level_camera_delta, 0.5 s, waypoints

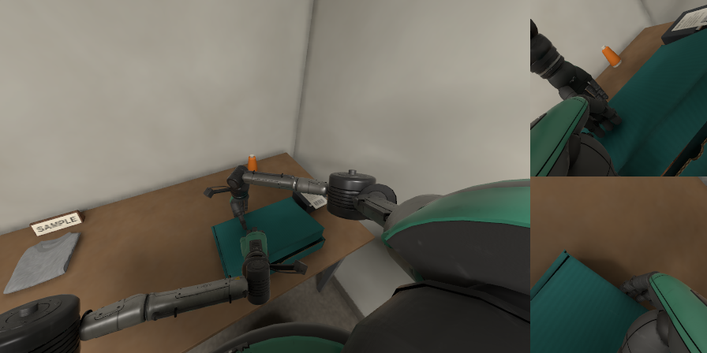R -96 600 410, 22 86 -47, -37 52 77, 96, tips 15 -12 123, 21 106 124, 4 107 125, -12 107 121, -27 103 103. L -17 575 280, -3 97 23, 12 23 -96, 77, tips 18 3 124, 21 -90 126, 4 -89 125, -12 -85 122, -26 -83 111. Base. Head -26 41. Camera 689, 0 66 75, 100 0 0

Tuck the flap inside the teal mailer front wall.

R501500498499501499490t500500501i499486503m500491501r500499500l500500500 L498507502504500502485t497494501i500499500m500500500r500500500l499496498 B500500500
